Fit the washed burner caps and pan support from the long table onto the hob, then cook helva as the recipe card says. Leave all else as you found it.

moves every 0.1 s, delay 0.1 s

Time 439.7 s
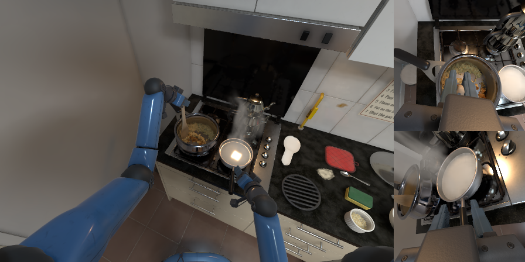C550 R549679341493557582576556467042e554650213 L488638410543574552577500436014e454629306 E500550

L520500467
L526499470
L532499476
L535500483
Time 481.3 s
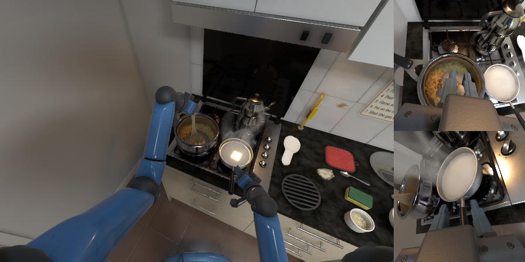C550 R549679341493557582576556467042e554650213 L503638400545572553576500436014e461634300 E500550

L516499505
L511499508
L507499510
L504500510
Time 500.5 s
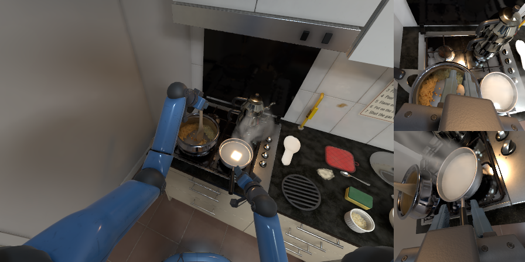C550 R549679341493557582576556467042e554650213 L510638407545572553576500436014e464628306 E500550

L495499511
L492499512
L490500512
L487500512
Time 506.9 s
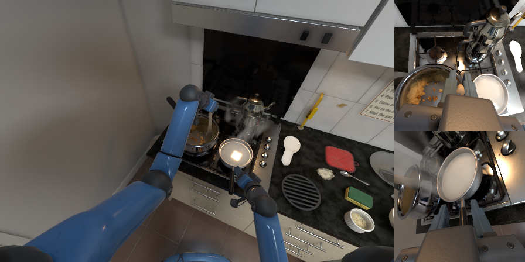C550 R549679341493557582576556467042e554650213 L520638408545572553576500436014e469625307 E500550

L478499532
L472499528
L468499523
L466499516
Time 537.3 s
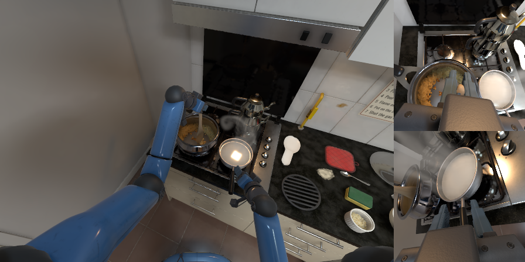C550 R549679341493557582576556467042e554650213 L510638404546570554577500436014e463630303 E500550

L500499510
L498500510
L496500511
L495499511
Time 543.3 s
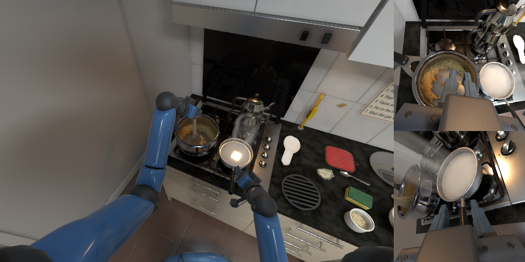C550 R549679341493557582576556467042e554650213 L506638393546570554577500436014e461637295 E500550

L531500506
L527500513
L520499520
L513499525
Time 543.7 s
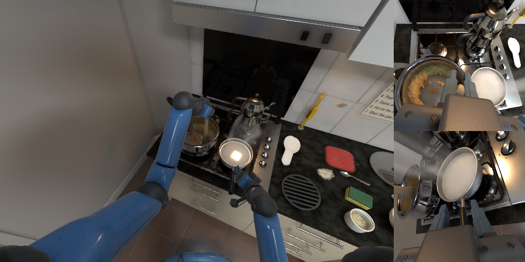C550 R549679341493557582576556467042e554650213 L519638397546571554577500436014e468632300 E500550

L504499530
L495499533
L486499533
L479499531
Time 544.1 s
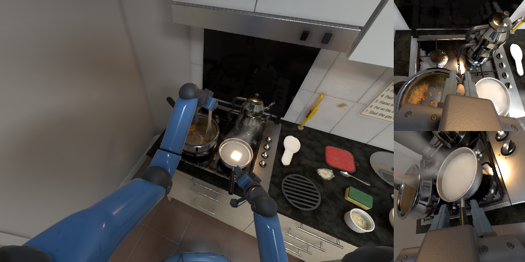C550 R549679341493557582576556467042e554650213 L520638410546571554577500436014e468623309 E500550

L472499527
L468499523
L466499516
L465500509
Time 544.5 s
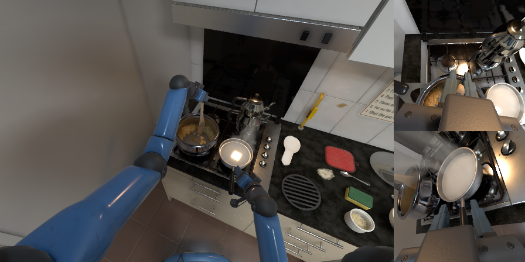C550 R549679341493557582576556467042e554650213 L508638422546570554577500436014e462618315 E500550

L467499500
L470499493
L477499485
L484500479
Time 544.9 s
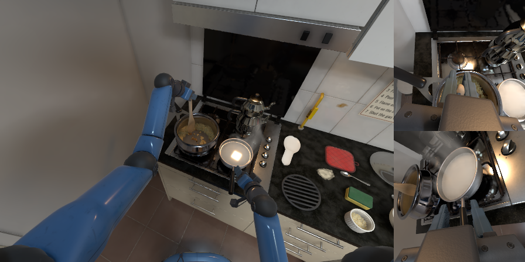C550 R549679341493557582576556467042e554650213 L494638421546570554577500436014e456622313 E500550

L493500475
L501500473
L509500472
L515500474
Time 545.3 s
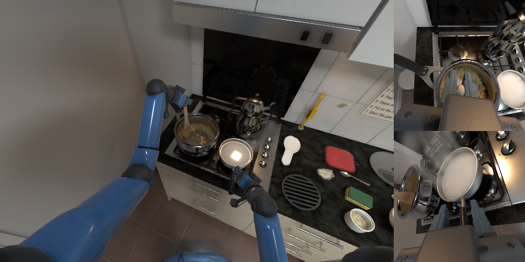C550 R550679341493557582576556467042e554650213 L492638410546570554577500436014e455631305 E500550

L520500478
L523500483
L523500489
L523500495
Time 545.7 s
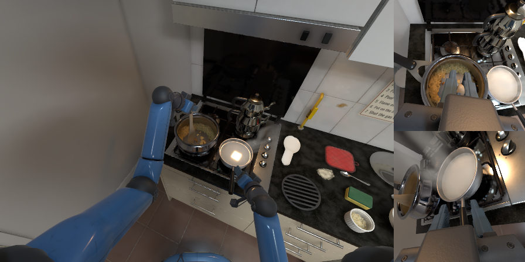C550 R549679341493557582576556467042e554650213 L500638401546570554577500436014e459634300 E500550

L520499501
L515499506
L510500508
L507500510
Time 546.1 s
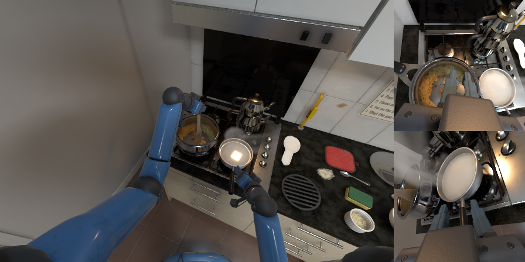C550 R549679341493557582576556467042e554650213 L508638402546571554577500436014e462632302 E500550

L504499511
L501499510
L499499510
L498500510
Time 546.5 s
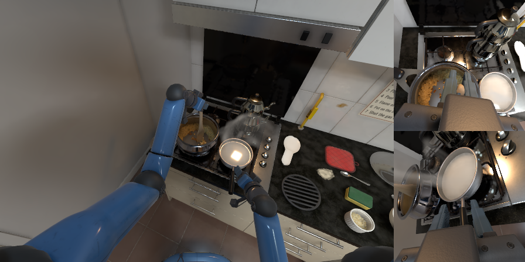C550 R549679341493557582576556467042e554650213 L510638406546571554577500436014e463629305 E500550

L497499511
L495499511
L493500512
L490500513
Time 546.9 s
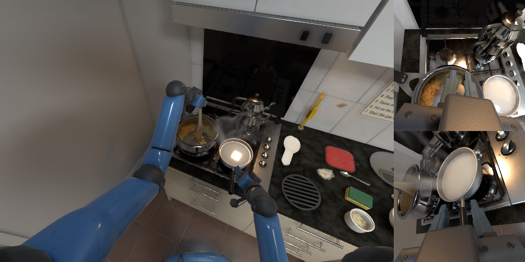C550 R549679341493557582576556467042e554650213 L508638411546571554577500436014e463626308 E500550

L487499512
L483499510
L480499507
L479500503
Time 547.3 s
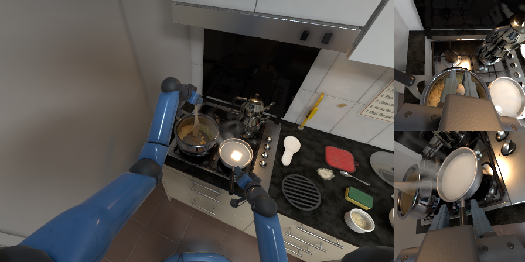C550 R549679341493557582576556467042e554650213 L501638417546570554577500436014e459623311 E500550

L479500497
L481500491
L485499485
L490499479
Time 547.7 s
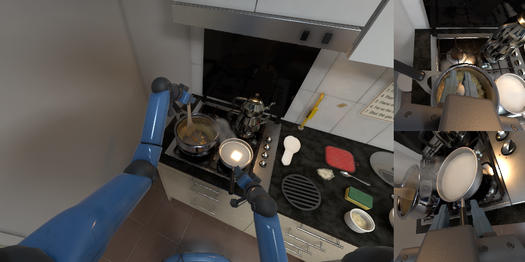C550 R549679341493557582576556467042e554650213 L493638414546570554577500436014e455627308 E500550

L498499474
L506500471
L515500471
L522500473
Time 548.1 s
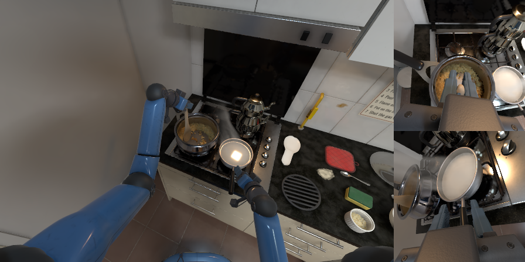C550 R550679341493557582576556467042e554650213 L493638403546570555577500436014e456635300 E500550

L528500477
L532500482
L534500489
L534500496
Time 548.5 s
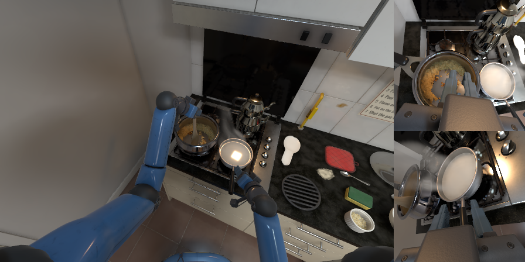C550 R549679341493557582576556467042e554650213 L506638394546570554577500436014e461637296 E500550

L531499504
L527499512
L520499520
L513500525
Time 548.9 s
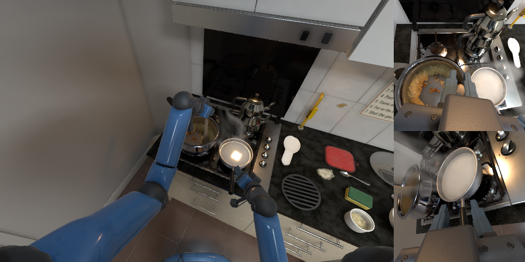C550 R549679341493557582576556467042e554650213 L519638397546571554577500436014e467632300 E500550

L504500529
L495499532
L486499533
L480499532
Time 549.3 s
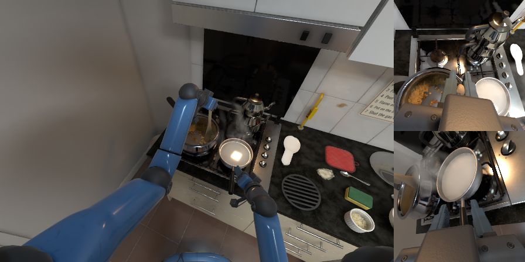C550 R549679341493557582576556467042e554650213 L519638412546571554577500436014e468623309 E500550

L473499529
L468499524
L465499516
L464499509
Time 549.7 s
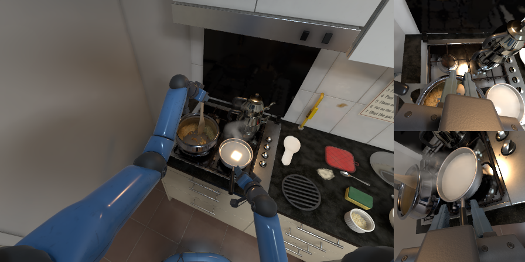C550 R549679341493557582576556467042e554650213 L508638422546570554577500436014e462618315 E500550

L466499502
L468499495
L474500486
L480500479
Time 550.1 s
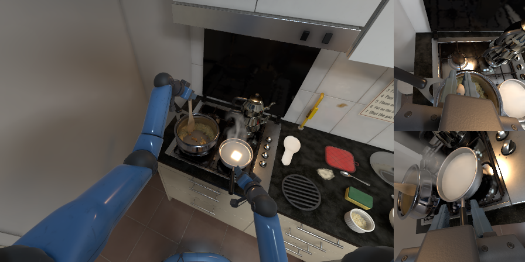C550 R549679341493557582576556467042e554650213 L493638422546570554577499436014e455621313 E500550

L487500474
L494500473
L499500482
hold
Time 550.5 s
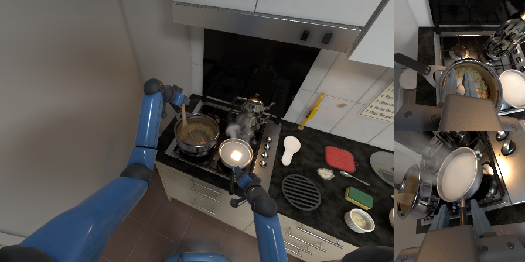C550 R549679341493557582576556467042e554650213 L488638411546570554577500436014e453629306 E500550

L501500499
hold
hold
L500499500
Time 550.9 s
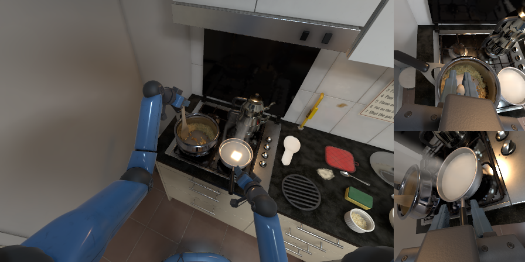C550 R549679341493557582576556467042e554650213 L488638410546570554577500436014e453629306 E500550

hold
hold
hold
hold
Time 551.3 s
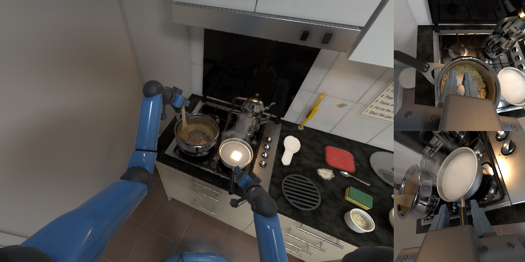C550 R549679341493557582576556467042e554650213 L488638411546570554577500436014e453629306 E500550

hold
hold
hold
hold
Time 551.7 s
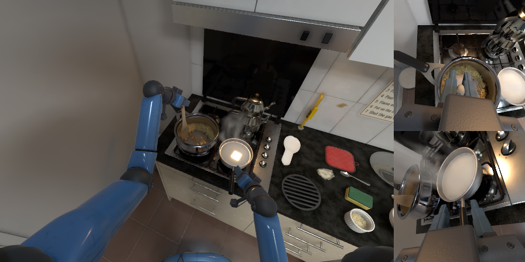C550 R549679341493557582576556467042e554650213 L488638411546570554577500436014e453629306 E500550

hold
hold
L506500485
L513500471501500500500
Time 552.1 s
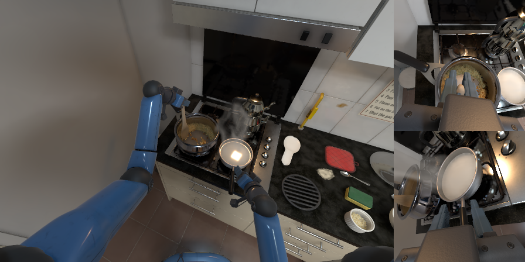C550 R549679341493557582576556467042e554650213 L489638408546570554577500436014e454631304 E500550

L520499467
L526499469
L532499475
L535500483
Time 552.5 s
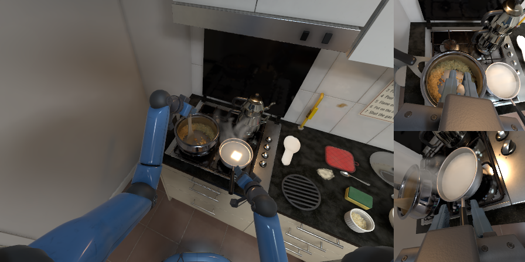C550 R549679341493557582576556467042e554650214 L500637395546570555577500436014e458637296 E500550

L535501491
L534500498
L531499506
L526500512
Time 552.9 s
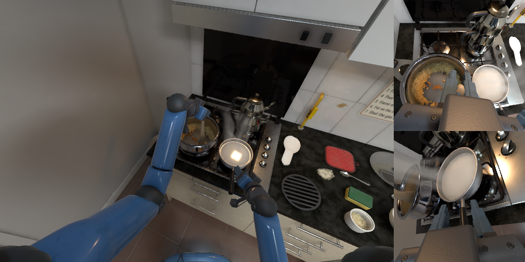C550 R549679341493557582576556467042e554650213 L515638394546570555577500436014e465636296 E500550

L520499519
L513499525
L504500530
L495500533
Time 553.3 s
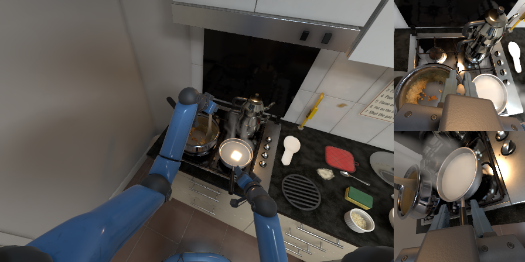C550 R549679341493557582576556467042e554650213 L521638404546570555577500436014e468629304 E500550

L486499533
L479499532
L472499528
L468499523
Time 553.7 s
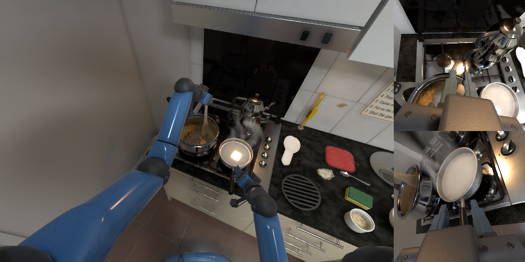C550 R549679341493557582576556467042e554650213 L513638418546570555577500436014e465620312 E500550

L465499516
L465499509
L468499500
L471499492
